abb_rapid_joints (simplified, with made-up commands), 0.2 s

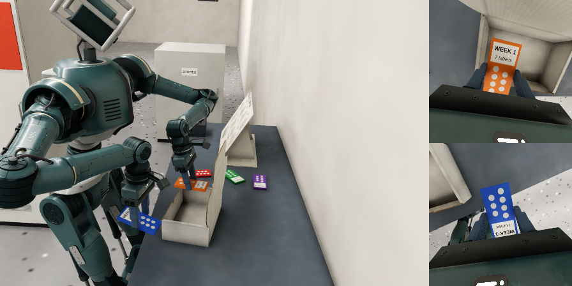R joints 75 70 -90 138 -104 85 -111, 298 -243 164, 0 0 -100, 0 -100 0, 55. L joints 71 26 -94 121 -125 91 -81, 355 48 125, 24 1 -97, 3 -100 0, 55. Torso joints 445. Base. Camera 679 -975 753, -21 89 -40, 97 25 4
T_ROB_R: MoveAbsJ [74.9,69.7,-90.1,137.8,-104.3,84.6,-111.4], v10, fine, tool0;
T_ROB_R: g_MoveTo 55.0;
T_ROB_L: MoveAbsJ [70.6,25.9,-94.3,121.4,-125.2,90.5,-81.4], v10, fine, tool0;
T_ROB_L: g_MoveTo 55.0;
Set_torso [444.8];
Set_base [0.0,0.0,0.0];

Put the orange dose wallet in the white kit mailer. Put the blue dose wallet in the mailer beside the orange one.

T_ROB_R: MoveAbsJ [74.9,69.6,-90.1,137.8,-104.3,84.6,-111.3], v10, fine, tool0;
T_ROB_R: g_MoveTo 43.5;
T_ROB_L: MoveAbsJ [67.6,22.6,-97.0,111.8,-129.5,84.7,-84.7], v300, fine, tool0;
T_ROB_L: g_MoveTo 43.7;
Set_base [-0.1,0.2,0.0];
